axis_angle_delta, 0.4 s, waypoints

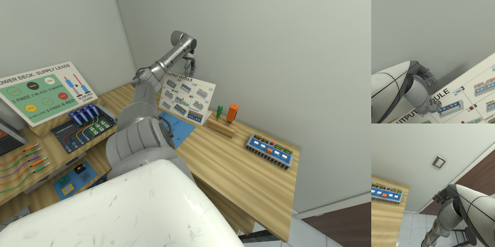R 560 -46 405, 0 0 -100, 100 0 0, 104, tips 9 -10 133, 25 112 135, 7 113 135, -11 113 131. L 511 838 292, -9 -6 -99, -86 -50 11, 47, tips 13 -19 134, 26 -82 135, 7 -82 135, -11 -43 71. Base. Head 63 45. Camera 93 76 660, 32 63 -71, 89 -46 0

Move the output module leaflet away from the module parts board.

right rotation: 0.69 -0.72 0.03 0.1
left position: -0.1 0.0 -1.0; rotation: -0.42 0.84 0.35 1.4; gripper: 4.0; thumb: 0.1 -0.4 0.0; index: 0.0 0.4 0.0; middle: 0.0 0.4 0.0; ring: 0.0 0.0 0.0
base: 0.0 0.0 0.0
